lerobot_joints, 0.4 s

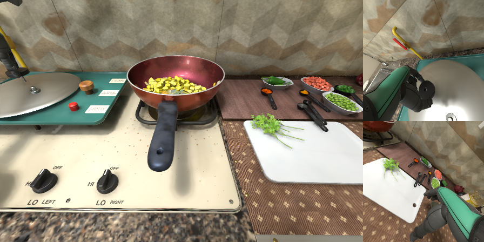R joints 15 57 52 125 73 -111 7, 390 -451 105, 0 0 -100, 100 0 0, 96, tips 15 -12 123, 21 106 124, 4 106 125, -13 107 122, -28 104 102. L joints 86 38 -14 68 15 -102 25, 657 492 131, 0 1 -100, -76 -65 0, 30, tips 16 -17 125, 15 -77 125, 6 -45 63, -10 -43 56, -22 -42 51. Torso joints 131. Base. Head 0 24. Camera 217 0 306, 76 0 -65, 0 -100 0
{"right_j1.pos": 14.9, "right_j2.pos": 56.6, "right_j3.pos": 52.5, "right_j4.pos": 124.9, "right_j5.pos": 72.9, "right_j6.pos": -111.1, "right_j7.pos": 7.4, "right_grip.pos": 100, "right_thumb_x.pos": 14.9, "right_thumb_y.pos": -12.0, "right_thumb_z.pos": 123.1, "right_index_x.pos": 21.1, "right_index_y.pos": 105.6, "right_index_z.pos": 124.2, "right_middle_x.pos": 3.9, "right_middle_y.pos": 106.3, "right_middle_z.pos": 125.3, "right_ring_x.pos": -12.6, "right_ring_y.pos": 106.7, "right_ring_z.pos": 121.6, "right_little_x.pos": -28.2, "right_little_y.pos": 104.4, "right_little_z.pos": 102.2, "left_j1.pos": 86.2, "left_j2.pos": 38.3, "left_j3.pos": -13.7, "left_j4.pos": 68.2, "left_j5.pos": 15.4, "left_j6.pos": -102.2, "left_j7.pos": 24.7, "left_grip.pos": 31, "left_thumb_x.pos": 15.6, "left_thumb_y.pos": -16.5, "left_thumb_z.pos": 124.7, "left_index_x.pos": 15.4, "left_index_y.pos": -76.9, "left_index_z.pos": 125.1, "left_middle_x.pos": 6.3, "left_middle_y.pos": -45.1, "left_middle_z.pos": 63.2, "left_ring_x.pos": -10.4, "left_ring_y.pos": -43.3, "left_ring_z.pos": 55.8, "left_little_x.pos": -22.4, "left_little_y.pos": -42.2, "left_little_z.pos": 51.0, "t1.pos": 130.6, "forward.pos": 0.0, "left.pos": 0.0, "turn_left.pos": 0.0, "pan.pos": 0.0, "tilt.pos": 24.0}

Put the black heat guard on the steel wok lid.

{"right_j1.pos": 14.9, "right_j2.pos": 56.6, "right_j3.pos": 52.5, "right_j4.pos": 125.0, "right_j5.pos": 72.9, "right_j6.pos": -111.1, "right_j7.pos": 7.5, "right_grip.pos": 100, "right_thumb_x.pos": 14.9, "right_thumb_y.pos": -12.0, "right_thumb_z.pos": 123.1, "right_index_x.pos": 21.1, "right_index_y.pos": 105.6, "right_index_z.pos": 124.3, "right_middle_x.pos": 3.9, "right_middle_y.pos": 106.3, "right_middle_z.pos": 125.3, "right_ring_x.pos": -12.6, "right_ring_y.pos": 106.7, "right_ring_z.pos": 121.6, "right_little_x.pos": -28.2, "right_little_y.pos": 104.3, "right_little_z.pos": 102.2, "left_j1.pos": 84.9, "left_j2.pos": 38.5, "left_j3.pos": -13.3, "left_j4.pos": 69.3, "left_j5.pos": 15.6, "left_j6.pos": -102.1, "left_j7.pos": 25.1, "left_grip.pos": 15, "left_thumb_x.pos": 15.8, "left_thumb_y.pos": -27.9, "left_thumb_z.pos": 122.5, "left_index_x.pos": 16.3, "left_index_y.pos": -66.2, "left_index_z.pos": 123.8, "left_middle_x.pos": 6.4, "left_middle_y.pos": -44.6, "left_middle_z.pos": 64.0, "left_ring_x.pos": -10.7, "left_ring_y.pos": -42.8, "left_ring_z.pos": 56.2, "left_little_x.pos": -21.5, "left_little_y.pos": -41.5, "left_little_z.pos": 51.6, "t1.pos": 130.6, "forward.pos": 0.0, "left.pos": -0.1, "turn_left.pos": 0.0, "pan.pos": 0.0, "tilt.pos": 24.0}
